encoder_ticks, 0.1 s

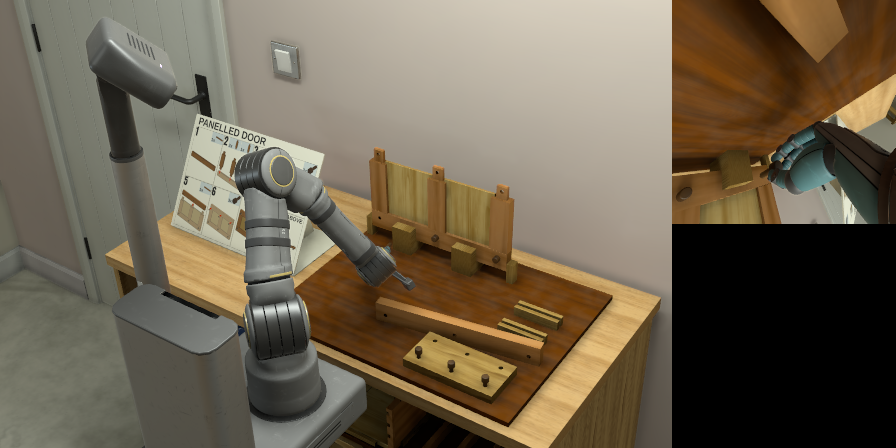R joints -49 34 -53 136 -52 -65 -83, 502 90 87, 98 17 -10, -20 73 -65, 6, tips 13 30 104, 20 49 106, 5 47 105. Torso joints 574. Base. Camera -887 -927 1269, 65 53 -54, 60 -80 -6
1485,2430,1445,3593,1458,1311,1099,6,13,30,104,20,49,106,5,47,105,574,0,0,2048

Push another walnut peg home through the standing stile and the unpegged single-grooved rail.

1395,2499,1527,3513,1719,1438,1040,0,15,42,100,18,40,103,4,42,102,573,0,0,2048
